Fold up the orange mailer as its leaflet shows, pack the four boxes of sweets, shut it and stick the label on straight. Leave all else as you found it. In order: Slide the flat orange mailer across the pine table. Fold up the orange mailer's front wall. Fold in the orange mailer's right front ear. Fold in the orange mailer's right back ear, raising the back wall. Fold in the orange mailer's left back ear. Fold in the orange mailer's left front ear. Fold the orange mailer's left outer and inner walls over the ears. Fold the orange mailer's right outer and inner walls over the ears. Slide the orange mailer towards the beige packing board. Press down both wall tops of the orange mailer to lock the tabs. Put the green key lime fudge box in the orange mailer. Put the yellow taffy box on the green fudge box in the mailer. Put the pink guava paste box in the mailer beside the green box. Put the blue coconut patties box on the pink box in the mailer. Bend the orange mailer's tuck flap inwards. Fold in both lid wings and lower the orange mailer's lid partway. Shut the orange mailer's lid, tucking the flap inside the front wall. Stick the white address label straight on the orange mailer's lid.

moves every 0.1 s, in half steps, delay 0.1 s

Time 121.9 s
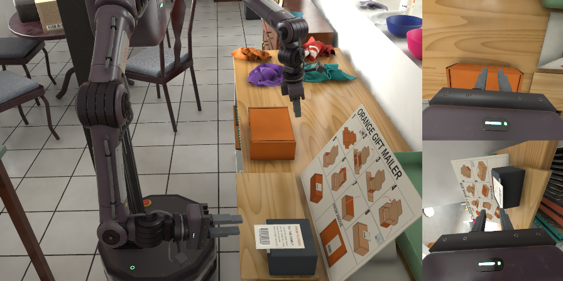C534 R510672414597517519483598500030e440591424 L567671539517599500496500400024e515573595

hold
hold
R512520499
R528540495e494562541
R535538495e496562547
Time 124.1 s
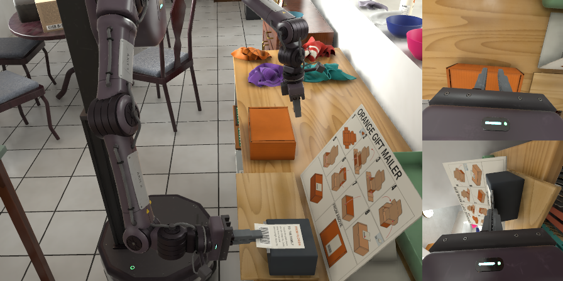C534 R523680412597516519484599500000e441604434 L567671539517599500496500400024e515573595

R497492502
R495476503
R492456503
R486440505
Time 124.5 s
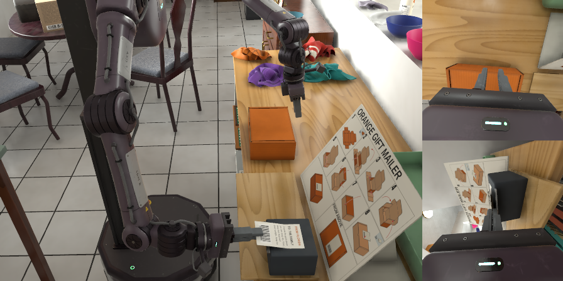C534 R523677412597517519483599500000e441600430 L567671539517599500496500400024e515573595

R489434520
R493440542
R502462579
R510484612
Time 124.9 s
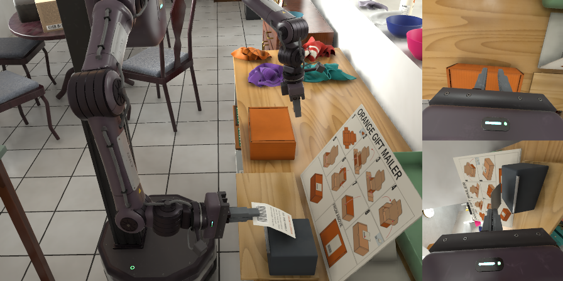C534 R521664418597517519483598500000e440583419 L567671539517599500496500400024e515573595

R513496627
R513500627
R513500627500500500500
R513498627
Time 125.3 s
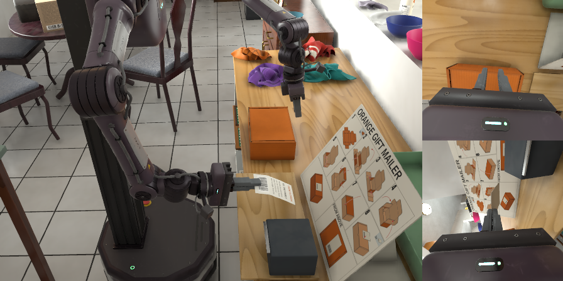C534 R525664445597517519483598500000e441581418 L567671539517599500496500400024e515573595

R512500626
R512500626
R514500625
R512500626
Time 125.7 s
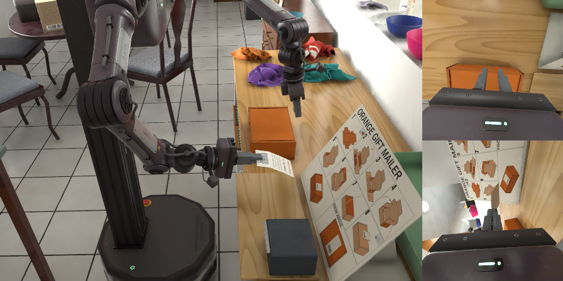C534 R529664473597517519483598500000e441590423 L567671539517599500496500400024e515573595

R512500626
R512500626500502500500
R512500626
R512500626
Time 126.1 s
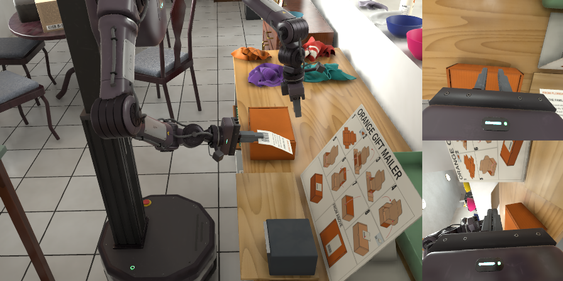C534 R532665500597517518483598500000e442604434 L567671539517599500496500400024e515573595

R512500626e520560581
R512500626e523556589
R512502626e521550596
R512500618
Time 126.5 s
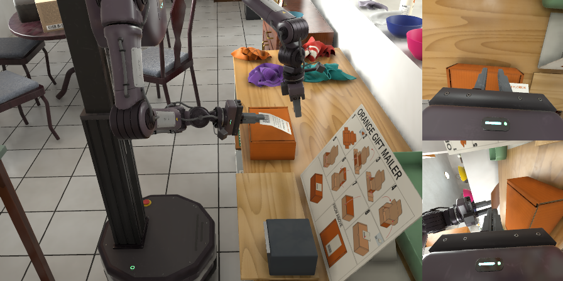C534 R536665527597517518483599500000e446618451 L567671539517599500496500400024e515573595

R507498573
R500498524
hold
hold
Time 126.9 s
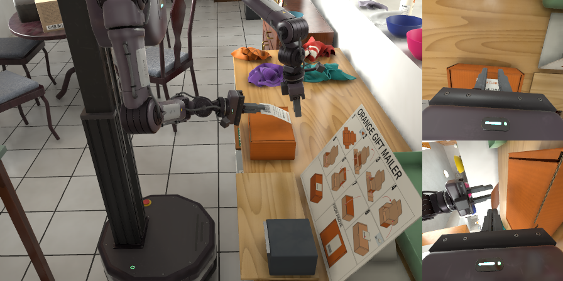C534 R538665541597517517483598500000e448624465 L567671539517599500496500400024e515573595

hold
hold
hold
R496498501
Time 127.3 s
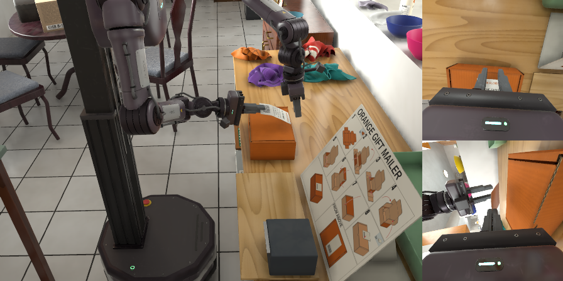C534 R538665540597517518483598500000e448624465 L567671539517599500496500400024e515573595

hold
hold
hold
R497518500 L475514503
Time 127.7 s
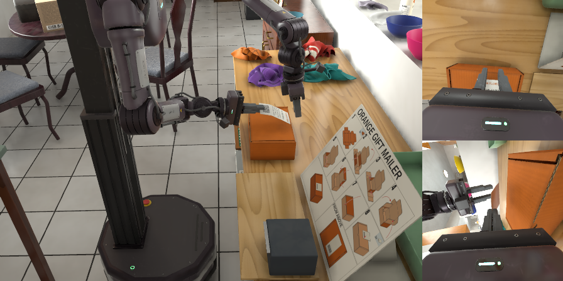C534 R537665540597517518483598500000e448624464 L567671539517599500496500400024e515573595

R492538499 L453530503
R487544499 L453536503
R486540500 L467536501
R486538500 L480536499
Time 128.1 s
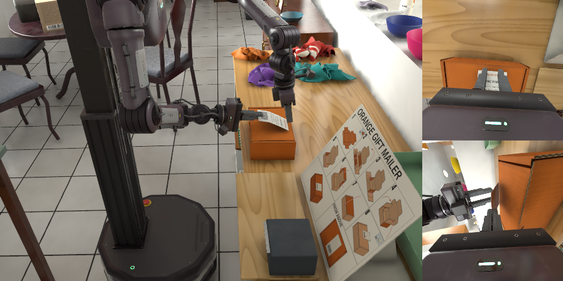C534 R536673540597517518483599500000e447624467 L559677539517598500496500400024e514576598

R488532501500502500514 L490534500
R493518500 L496520501
R496502501
R496492501
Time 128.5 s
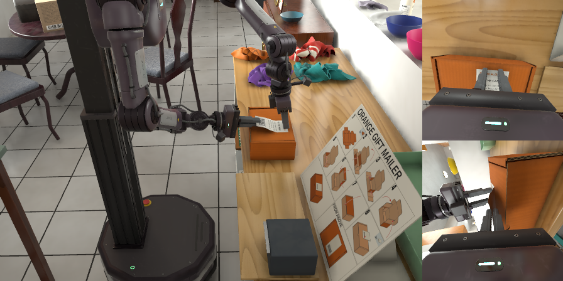C534 R534679540597517517483599500011e445626471 L557683539517599500496500400024e513580597

R497488500
R496488501
R488492501
R458494503
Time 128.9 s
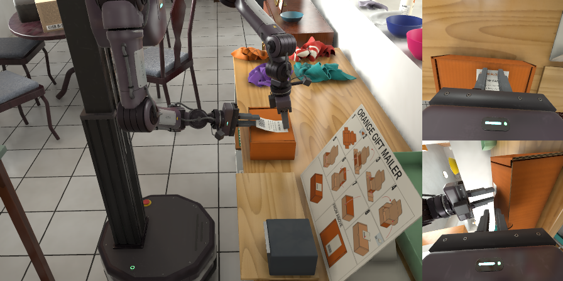C534 R533677540597517517483598500014e445625470 L557683539517598499496500400024e513580597

R428494502
R418502501e469498495
R430512505e464500508
R461538508e465506530
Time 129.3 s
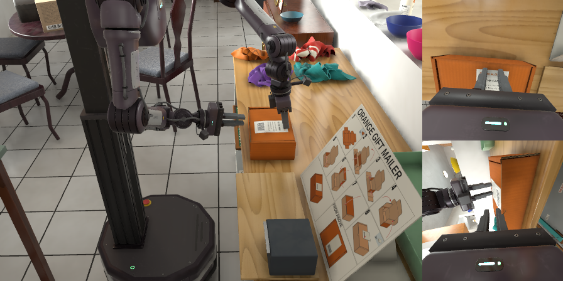C534 R519677540597517517483598500014e439625469 L557683539517598499496500400024e513580597

R492564513e484510550
R509572513e505510563
R517566510 L497502502
R532542504 L481504504
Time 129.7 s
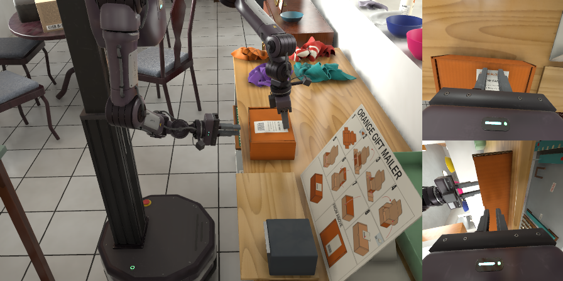C534 R517690543597517517483599500014e435627479 L557683539517599499496500400024e513580597

R543514502 L463504504
R529502499 L452504502
L452504502
L450504501
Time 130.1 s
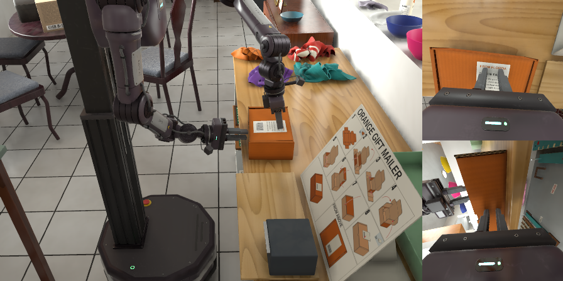C534 R523694543597517517483599500014e439627485 L551683540518598499496500400024e513580600

R504498499 L451504503
L453504503
L452504502
L452504502
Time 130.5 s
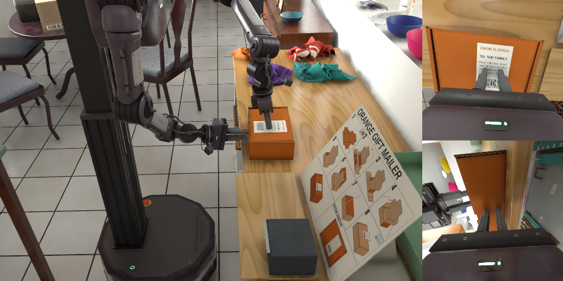C534 R524694543597517517483598500014e439627485 L541683540518598499496500400024e512581605

L452504502
L452504502
L455504502
L471502501
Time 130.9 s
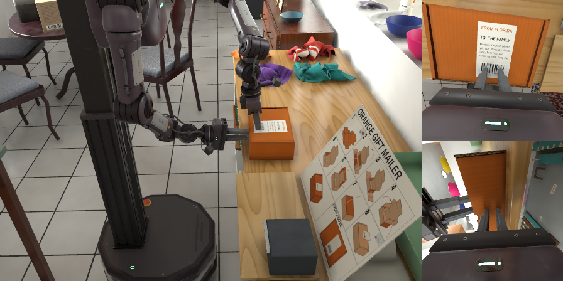C534 R524694543597517517483598500014e439628485 L532683540518598499496500400024e511583607

R496494498500500500540 L490494502501500502540
R466478482500500503540 L496458508498498501540
R438460463500500507540 L502418520497496500540
R449440448501500512540 L501412546495490496540
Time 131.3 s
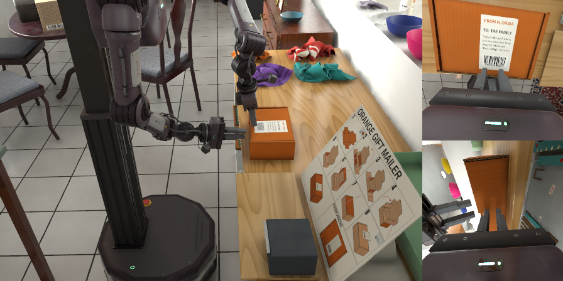C534 R519691540597519517481598500014e437627481 L530678542517598499497499400033e512582610

R476424438500502517540 L498426570492484496540
R490418434499502520540 L501434585490480497540
R496418435499502520540 L503436588489480495540e468458601
R497416433501504519540 L500436588489480495538
